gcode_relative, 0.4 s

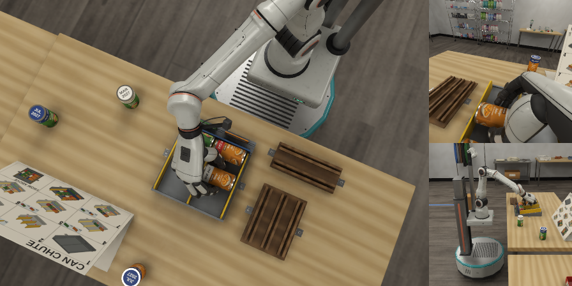R 590 -58 74, 0 51 -86, 100 -1 0, 51, tips 20 27 177, 34 99 179, 9 100 178, -14 61 79, -31 60 72. Base. Camera 669 -35 1220, -15 -6 -99, -40 92 1

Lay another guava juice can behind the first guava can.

G91 G1 X-0.9 Y-0.6 Z35.0 A-0.8 B-0.1 C0.0 S76.6
M100 (thumb) 0.9 -10.5 0.0
M100 (index) 0.0 14.5 0.1
M100 (middle) 0.0 14.4 0.2
M100 (ring) 0.4 -2.2 7.9
M100 (little) 0.0 -2.9 6.3
